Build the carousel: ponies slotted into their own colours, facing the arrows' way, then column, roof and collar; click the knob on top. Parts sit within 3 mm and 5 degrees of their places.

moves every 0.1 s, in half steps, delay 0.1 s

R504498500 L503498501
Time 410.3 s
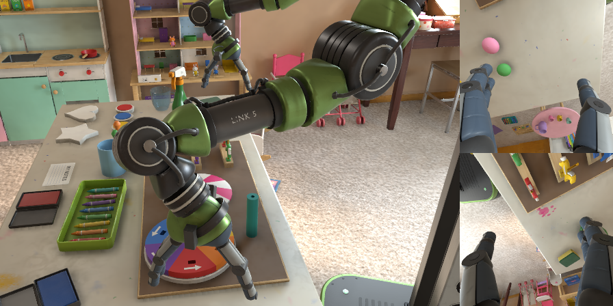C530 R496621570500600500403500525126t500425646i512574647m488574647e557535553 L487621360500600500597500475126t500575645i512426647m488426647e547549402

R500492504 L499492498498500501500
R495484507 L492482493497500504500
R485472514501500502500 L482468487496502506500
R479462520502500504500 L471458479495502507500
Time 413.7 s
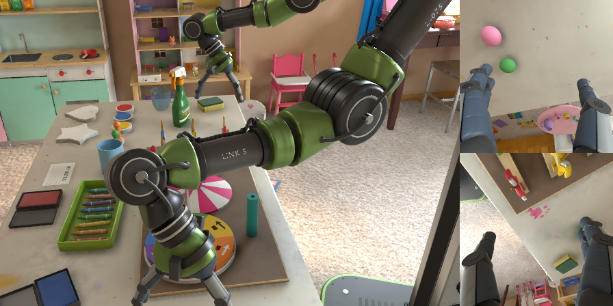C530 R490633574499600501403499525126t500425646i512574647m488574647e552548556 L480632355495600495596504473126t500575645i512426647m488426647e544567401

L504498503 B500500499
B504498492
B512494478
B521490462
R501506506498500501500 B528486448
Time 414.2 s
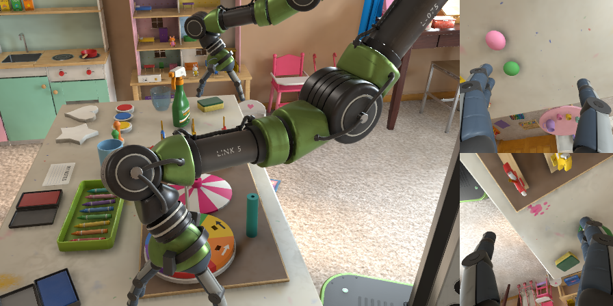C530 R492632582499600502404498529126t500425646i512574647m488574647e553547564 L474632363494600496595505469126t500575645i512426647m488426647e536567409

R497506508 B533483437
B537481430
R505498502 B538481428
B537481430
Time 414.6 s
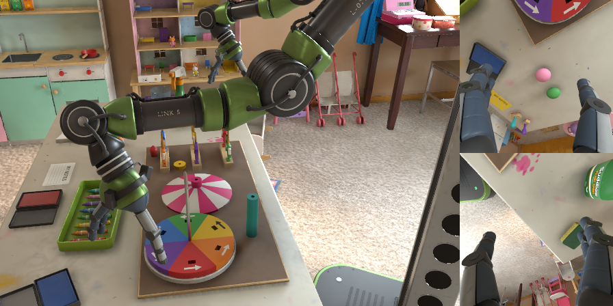C530 R502634619499600501412499547126t500425646i512574647m488574647e560548589 L443633407494600497587504451126t500575645i512426647m488426647e513567441

L508496494501500502500 B534482435
L506496495 B529485443
B523488455
L504498498 B515492471
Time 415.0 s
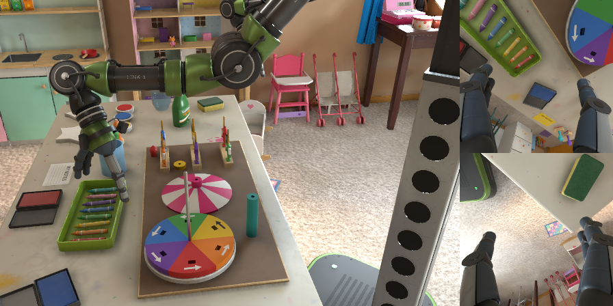C530 R519634651499600501422499562126t500425646i512574647m488574647e571549609 L423632453493600498577504436126t500575645i512426647m488426647e499567471

B507497487
hold
hold
hold
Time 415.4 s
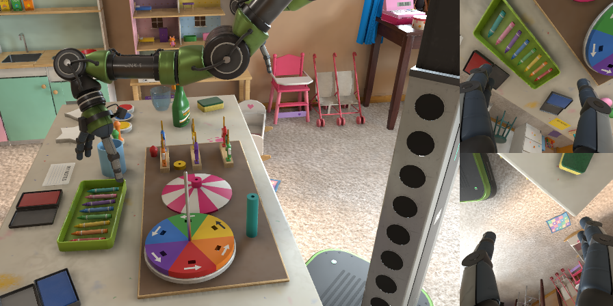C530 R523633656499600501424498565126t500425646i512574647m488574647e572550611 L420632463493600498574504433126t500575645i512426647m488426647e498568476

hold
hold
hold
hold
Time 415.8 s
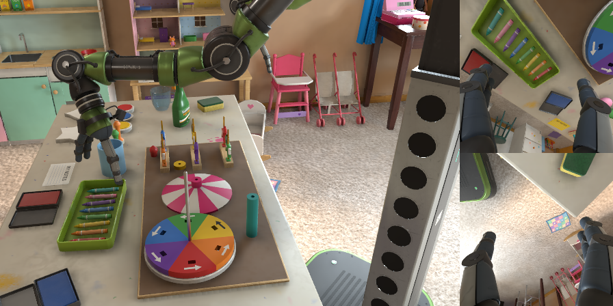C530 R523633656499600501424498565126t500425646i512574647m488574647e572549612 L420632463493600498574504433126t500575645i512426647m488426647e497567476

hold
hold
L502494504499500503500t500492500i500508500m500508500
L497492513499498507500t500488500i500512500m500512500
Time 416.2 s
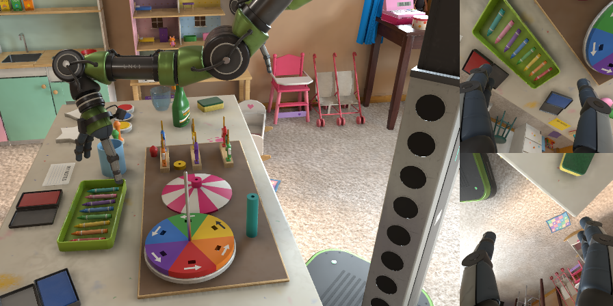C530 R523633656499600501424498565126t500425646i512574647m488574647e572549612 L420632462493600498575505433126t500575645i512426647m488426647e497567476

L494486523498496514500t500489500i500511500m500511500
L492482533497494521500t500489500i500511500m500511500
L491476545497492529500t500489500i500511500m500511500
L493474553498488532500t500489500i500511500m500511500
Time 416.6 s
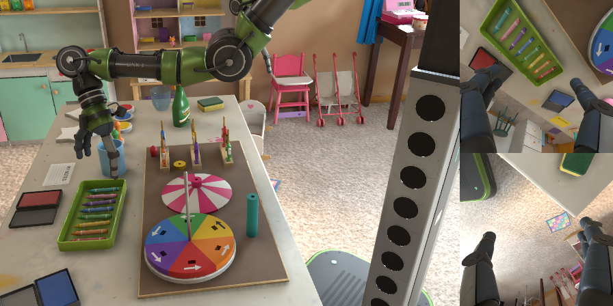C530 R523633656499600501424498565126t500425646i512574647m488574647e572549612 L418630467484599497575510435102t500560646i512441647m488441647e501571478

L498474557501482533500t500489500i500511500m500511500
L504474561504480534500t500489500i500511500m500511500
L511478562506478530500t500489500i500511500m500511500
L515482560508478529500t500489500i500511500m500511500
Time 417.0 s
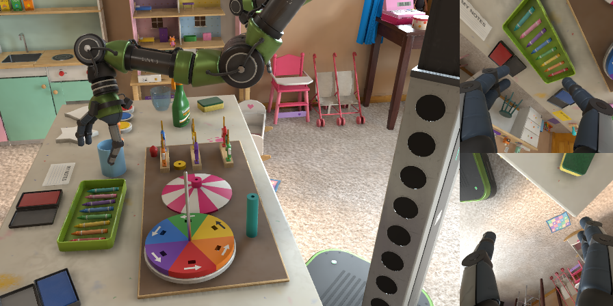C530 R523633656499600501424498565126t500425646i512574647m488574647e572549612 L417626477465593494578526443075t500547646i512455647m488455647e510576481

L519486560511476526500t500489500i500512500m500512500
L523488558512476523500t500488500i500512500m500512500
L529492557514476518500t500488500i500512500m500512500
L532496555514478515500t500495499i500504499m500504499
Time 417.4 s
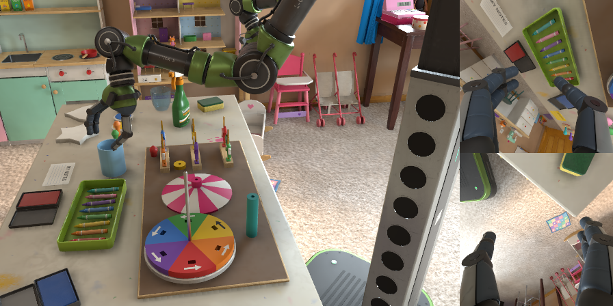C530 R523633656499600501424498565126t500425646i512574647m488574647e572549612 L419624487452587493580541457048t500533646i512468647m488468647e517580483

L535500556513478513500t500480494i500516496m500516496
L538502557514478511500t500497499i500502499m500502499
L540504556513478507500t500484495i500513497m500513497
L541506555513478504500t500504502i500497501m500497501
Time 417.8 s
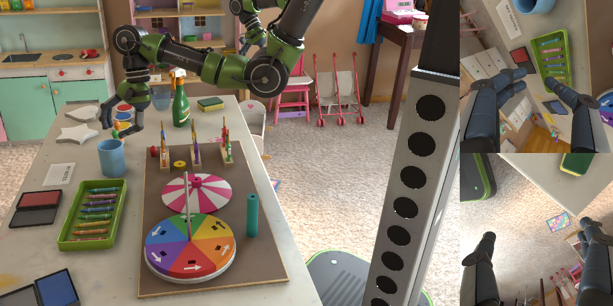C530 R523633656499600501424498565126t500425646i512574647m488574647e572549612 L425624497446584493582550472025t500521643i512478645m488478645e524582485

L542508553513480503500t500492498i500507499m500507499
L546510551513480503500t500508503i500495502m500495502
L546512551512482501500
L545512549512482501500
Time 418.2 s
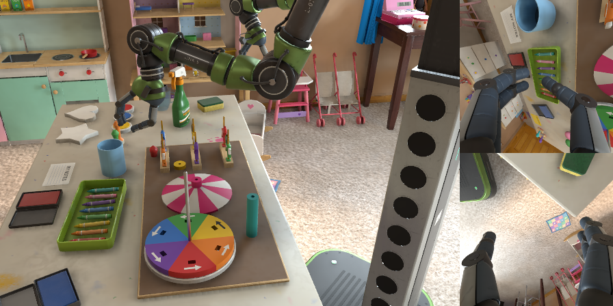C530 R523633656499600501424498565126t500425646i512574647m488574647e572549612 L432625506445583492583553486022t500519644i512480645m488480645e529584486

L545514549511482499500
L545514549511482499500
L544514547513484498500
L542512544513484498500
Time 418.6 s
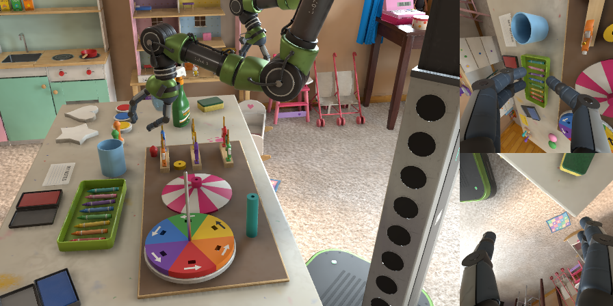C530 R523633656499600501424498565126t500425646i512574647m488574647e572549612 L439628515446584491584554498030t500524645i512477646m488477646e534585486

L535508538512486501500
L530506532509488500500
L523506524507490501500
L517504516
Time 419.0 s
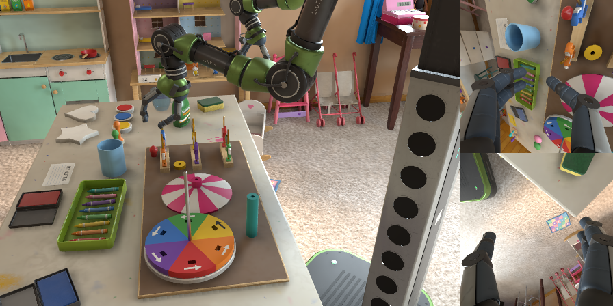C530 R523633656499600501424498565126t500425646i512574647m488574647e572549612 L445630522447585492584553509030t500524645i512477646m488477646e537586486

L511502508504496500500
hold
L503498501
L502498499500500500500
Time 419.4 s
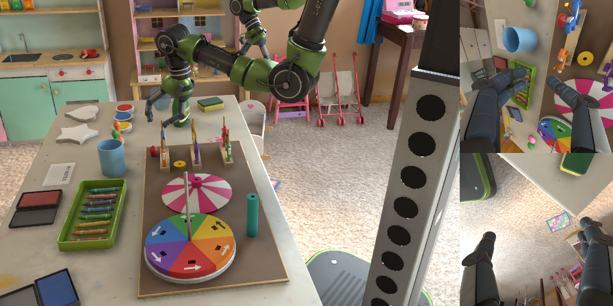C530 R523633656499600501424498565126t500425646i512574647m488574647e572549612 L447630524447585493584553512030t500524645i512477646m488477646e537586486

hold
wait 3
L499498498
hold
hold
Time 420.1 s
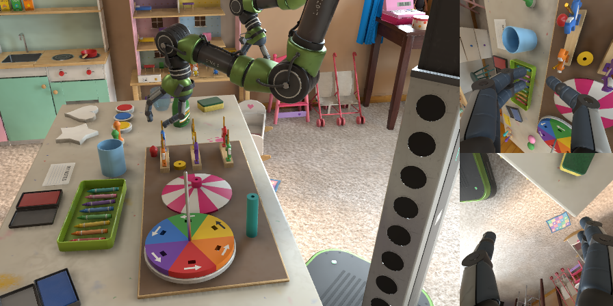C530 R523633656499600501424498565126t500425646i512574647m488574647e572549612 L446630524447585493584553512030t500524645i512477646m488477646e537586486

hold
L505508497500500496500
L507522496501500488500
L508544489502500481500
L504560482504498473500
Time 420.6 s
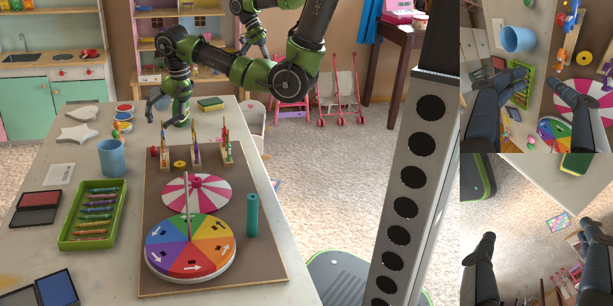C530 R523633656499600501424498565126t500425646i512574647m488574647e572549612 L447633524451587493586550512030t500524645i512477646m488477646e536586487

L500572478504498469500
L496574484505498466500
L496570502504500469500
L498562519503500471500
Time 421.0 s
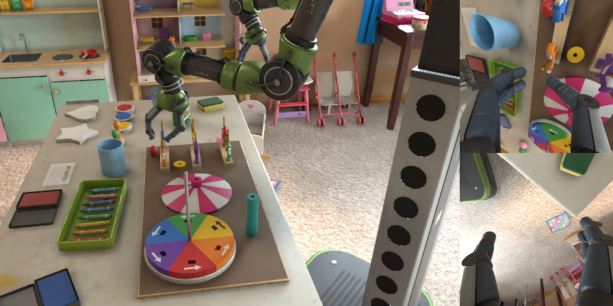C530 R523633656499600501424498565126t500425646i512574647m488574647e572549612 L447645521468594495593533514030t500524645i512477646m488477646e527583488

L501552524503502480500
L502544521503502487500
L504536512
R505496497 L503528505
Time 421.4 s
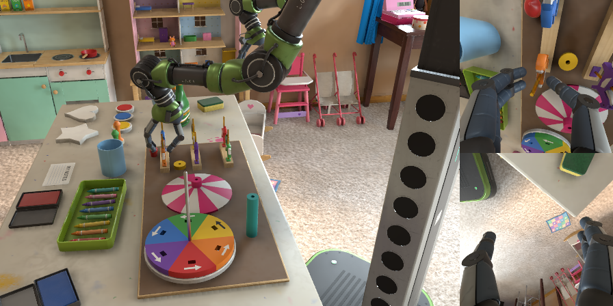C530 R523633656499600501424498565126t500425646i512574647m488574647e572549612 L447655524479598496597521514030t500524645i512477646m488477646e520580491

L503516501
L502508499
hold
hold
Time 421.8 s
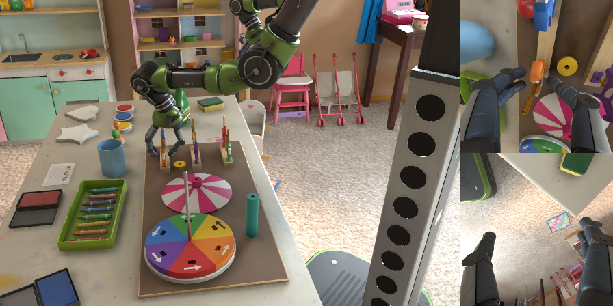C530 R523633656499600501424498565126t500425646i512574647m488574647e572549612 L447658525479598497597521514030t500524645i512477646m488477646e519580492

hold
L504496500t500496500i500504500m500504500
L506492504
Lt500496500i500504500m500504500
Lt500496500i500504500m500504500
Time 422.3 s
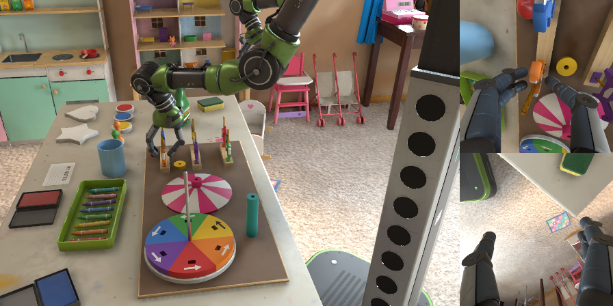C530 R523633656499600501424498565126t500425646i512574647m488574647e572549612 L447658525479598497597521514023t500521645i512480646m488480646e520580492

Lt500496500i500504500m500504500
Lt500496500i500504500m500504500
Lt500496500i500504500m500504500
Lt500496500i500504500m500504500
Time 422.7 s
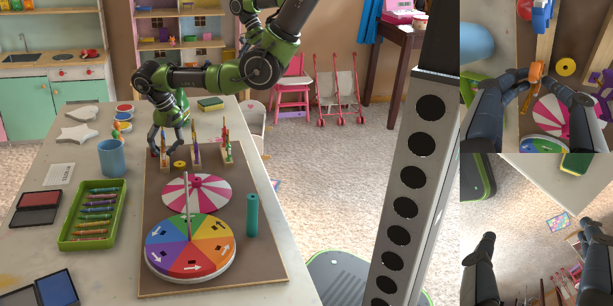C530 R523633656499600501424498565126t500425646i512574647m488574647e572549612 L448658526479598497597521514015t500516645i512484646m488484646e520580492

Lt500496500i500504500m500504500
Lt500496500i500505500m500505500
L504490498t500501500i500502500m500505500
L504482498t500493497i500505498m500505498
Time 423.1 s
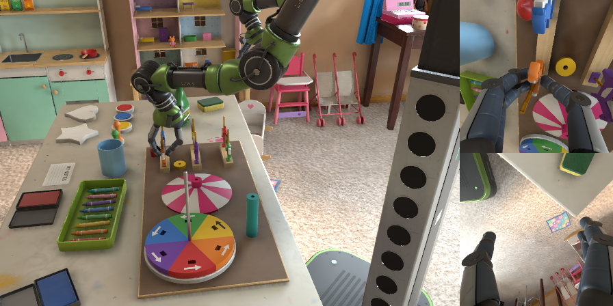C530 R523633656499600501424498565126t500425646i512574647m488574647e572549612 L448657526479598497597521514010t500514646i512487647m488488647e520580492

L502476499t500485492i500510495m500510495
L502472499t500478489i500515493m500514493
L503468496500500504500
L505466488500502509500t500481491
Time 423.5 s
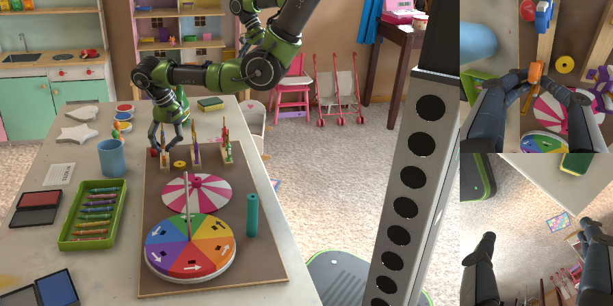C530 R523633656499600501424498565126t500425646i512574647m488574647e572549612 L448653525479598497597521514006t500512644i512488646m488489646e521580491

L514468470500504513500
L522474446500508518500
L535482419499512521500
L549490397499514521500
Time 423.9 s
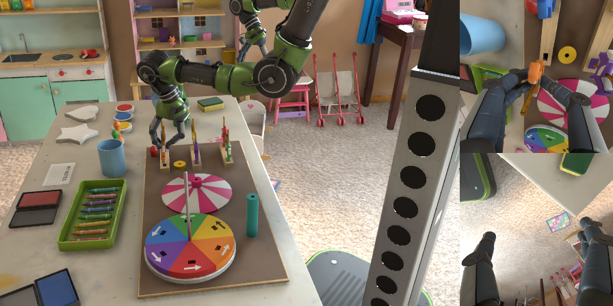C530 R523633656499600501424498565126t500425646i512574647m488574647e572549612 L450648518469595498595531510006t500512644i512488646m488489646e532585486

L558496383499516516500
L564498378498518514500
L566498377498518510500
L570500377496518506500
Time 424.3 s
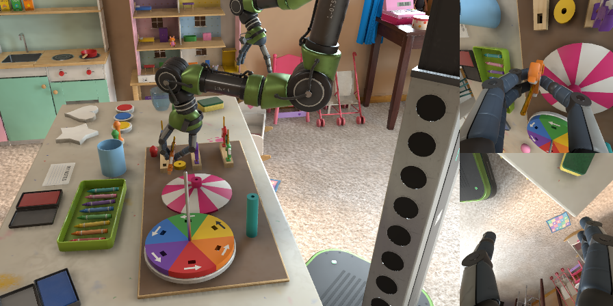C530 R523633656499600501424498565126t500425646i512574647m488574647e572549612 L461648497461592502592539500006t500512644i512488646m488489646e551589477

L570498377497518504500
L571498379496518502500
L569494380496520500500
L567494379494520496500
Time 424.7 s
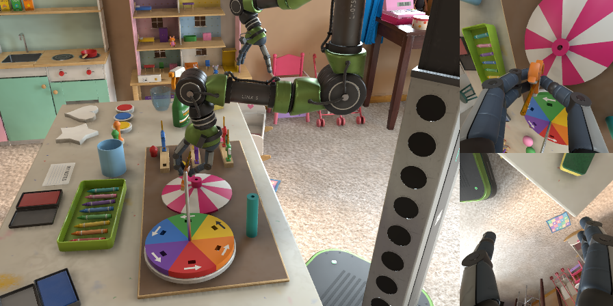C530 R523633656499600501424498565126t500425646i512574647m488574647e572548612 L473647476460591505591541489006t500512644i512488646m488489646e566588476

L563492376495520494500
L559492374495518491500
L554490372495518489500
L549490370494520488500
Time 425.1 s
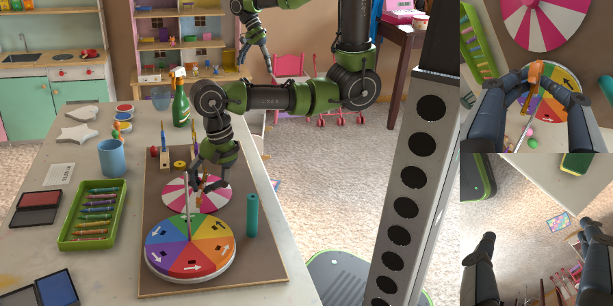C530 R524633656499600501424498565126t500425646i512574647m488574647e572548612 L484646455464593508590536477006t500512644i512488646m488489646e570588480

L540492375495520485500
L530496382494518483500
L519500401493514481500
L511506420494510483500
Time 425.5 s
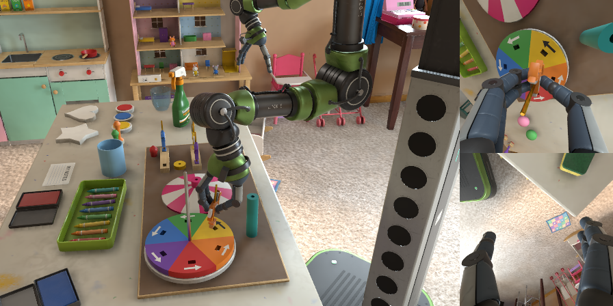C530 R523633656499600501424498565126t500425646i512574647m488574647e572548612 L490645435474596509590527466006t500512644i512488646m488489646e563589480

L504514446495506485500
L502518468496504488500
L500514487496502493500
hold
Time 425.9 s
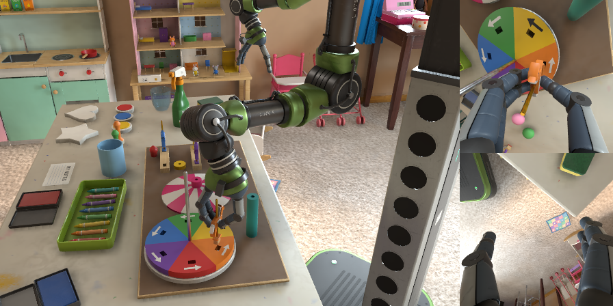C530 R523633656499600501424498565126t500425646i512574647m488574647e572548612 L491648428482598508591520463006t500512644i512488646m488489646e558589476

hold
hold
L502502499
L503508501
L503512501
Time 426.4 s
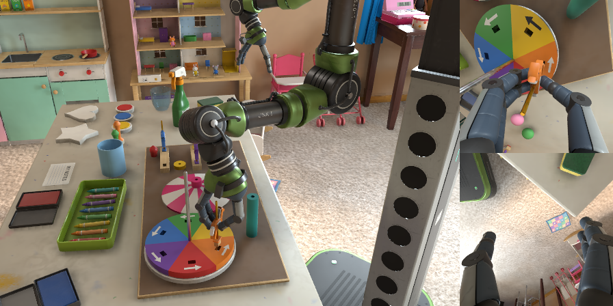C530 R523633656499600501424498565126t500425646i512574647m488574647e572548612 L491649428482598507591519463006t500512644i512488646m488489646e558589476

L503512501
L502512499t500482492i500515493m500515493
L502512499
L502512499
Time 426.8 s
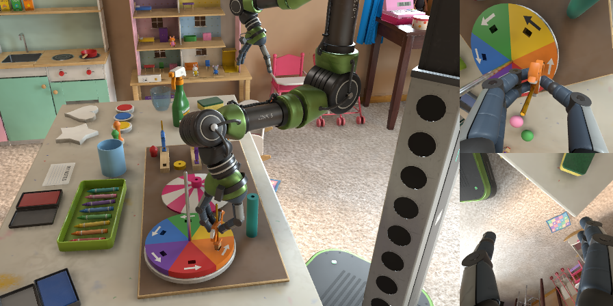C530 R523633656499600501424498565126t500425646i512574647m488574647e572548612 L491651428482598507591519463006t500512644i512488646m488489646e558589476

L502514499
L502514499
L502514499
L502510499
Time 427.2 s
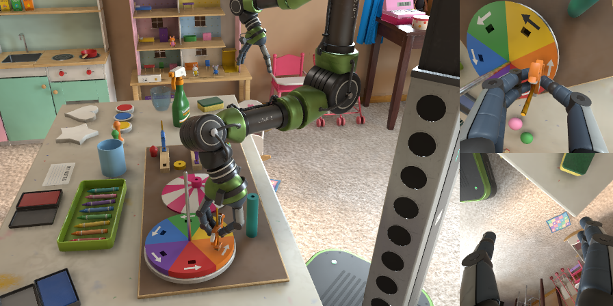C530 R523633656499600501424498565126t500425646i512574647m488574647e572548612 L491653428482598507591519463006t500512644i512489646m488489646e558589476

L502506499
hold
hold
Lt500486494i500511495m500511495
Lt500495499i500504499m500504499
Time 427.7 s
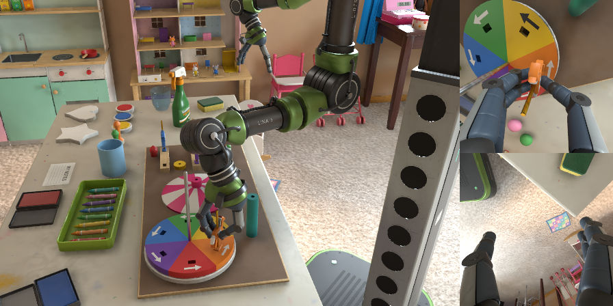C530 R523633656499600501424498565126t500425646i512574647m488574647e572548612 L491655428482598507591519463008t500513645i512488646m488488646e558589476

L502498499t500501500i500499500m500499500
L502496499t500502500i500498500m500498500
L502486499t500503500i500497500m500497500
L502472499501500502500t500504500i500496500m500496500
L504448500503504505500t500510500i500492500m500491500
L508428503505510511500t500508500i500492500
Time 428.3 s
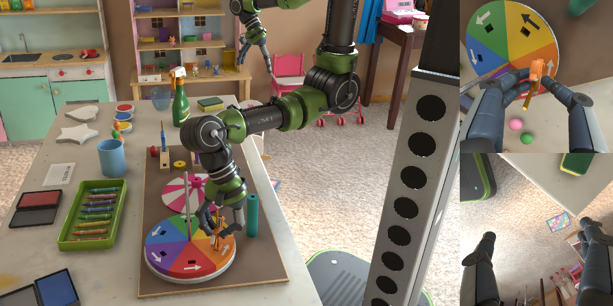C530 R523633656499600501424498565126t500425646i512574647m488574647e572548612 L491652428482598507591520463015t500517645i512484646m488484646e558589477

L513410512507526514500m500494500
L515404521510540515500
L519412537511556512500t500501500
L519426551510566511500m500499500
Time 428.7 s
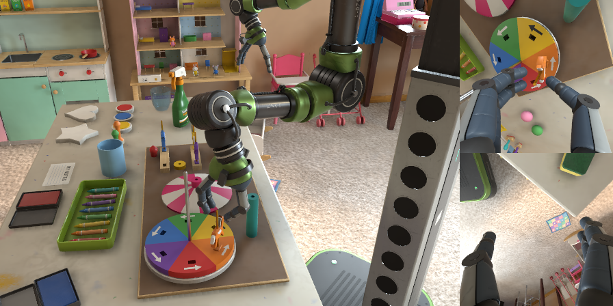C530 R523633656499600501424498565126t500425646i512574647m488574647e572548612 L492636430476596515581528449029t500524645i512477646m488477646e563589480

L521442568510574506500
L519454582508578503500
L518464598506580499500
L516474611505580497500
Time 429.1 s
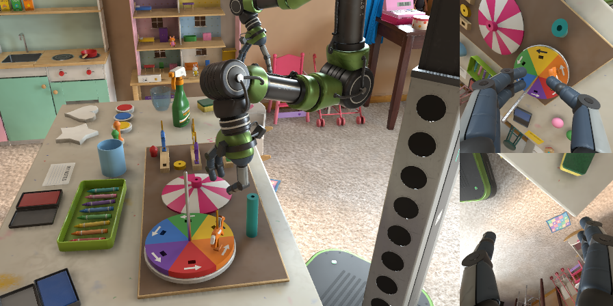C530 R523633656499600501424498565126t500425646i512574647m488574647e571548612 L496626443483594529551534421030t500524645i512477646m488477646e570588483

L514480621503580496500
L512486626500578496500
L510490631497574495500
L508494635496572496500
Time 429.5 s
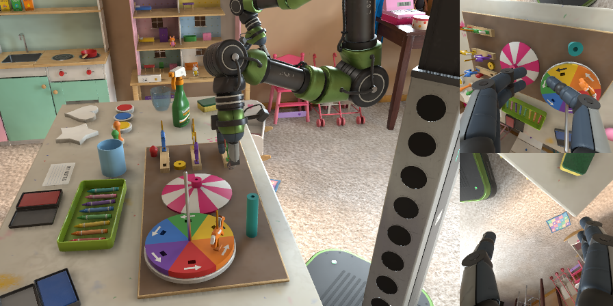C530 R523633656499600501424498565126t500425646i512574647m488574647e571548612 L498623464501594534510533406030t500524645i512477646m488477646e578587480

L506496636495568498500
L502498636493566499500
L502502636492562502500
L500506637492560502500
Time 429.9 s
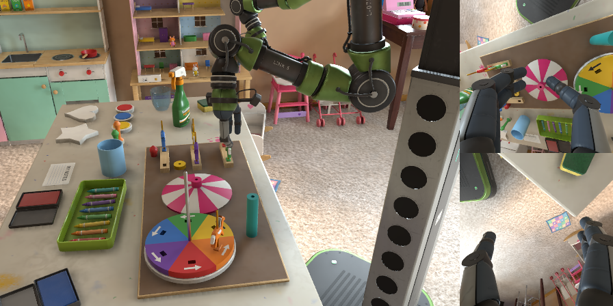C530 R524633656499600501424498565126t500425646i512574647m488574647e571548612 L499622488516596525471529409030t500524645i512477646m488477646e576587471

L500510637493558504500
L496510639491558505500
L496514639493558508500
L493518638494558510500
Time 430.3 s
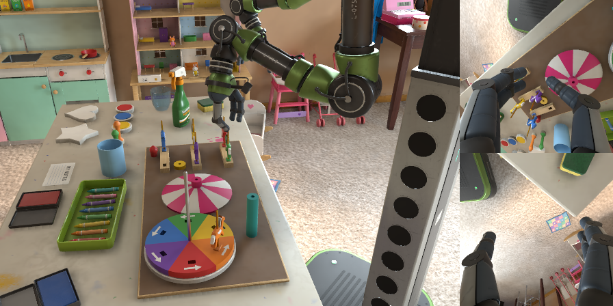C530 R523633656499600501424498565126t500425646i512574647m488574647e572548612 L498624511521597512440522423030t500524645i512477646m488476646e565588470

L494526635496556511500
L492532634497556513500
L489542629500556513500
L488552623503556514500
